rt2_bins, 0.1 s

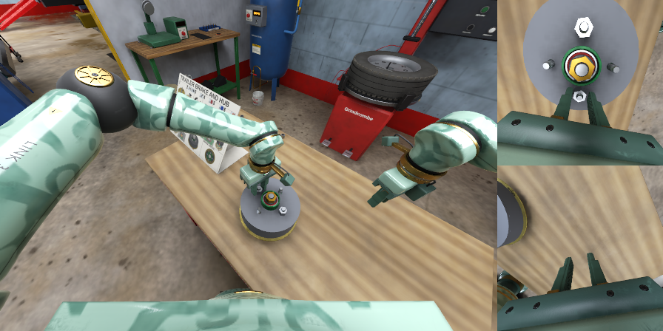R 343 -346 189, 0 0 -100, 36 -93 0, 27. L 421 -34 122, 0 1 -100, -55 84 0, 28. Base. Head 0 50. Camera 131 0 584, 64 0 -77, 0 -100 0

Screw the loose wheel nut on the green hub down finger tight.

0 128 128 128 128 128 128 192 128 128 128 128 128 127 255 128 128 128 128 128
